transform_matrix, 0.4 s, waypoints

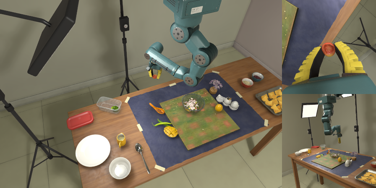R 197 36 129, 0 -1 -100, 69 72 -1, 28. Base. Camera -692 508 1070, 61 -25 -75, -38 -92 0
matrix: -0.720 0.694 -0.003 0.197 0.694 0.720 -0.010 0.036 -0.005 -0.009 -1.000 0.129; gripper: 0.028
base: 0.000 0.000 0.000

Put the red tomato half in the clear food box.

matrix: -0.750 0.662 -0.004 0.175 0.662 0.750 0.001 0.182 0.003 -0.002 -1.000 0.119; gripper: 0.026
